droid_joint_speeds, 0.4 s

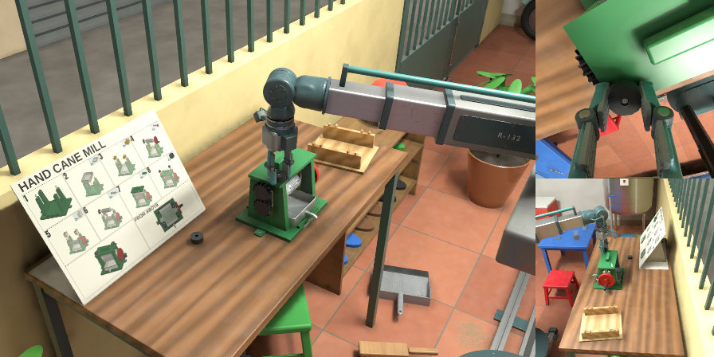R joints -23 96 102 103 0 -96 47, 658 262 170, 0 0 -100, -40 -92 -1, 30. Torso joints 637. Camera 77 1194 883, 46 -70 -55, -84 -55 0

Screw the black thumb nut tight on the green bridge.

[0.00, 0.00, 0.000, 0.000, -0.01, 0.00, 1.43, 0.79, 0.000]
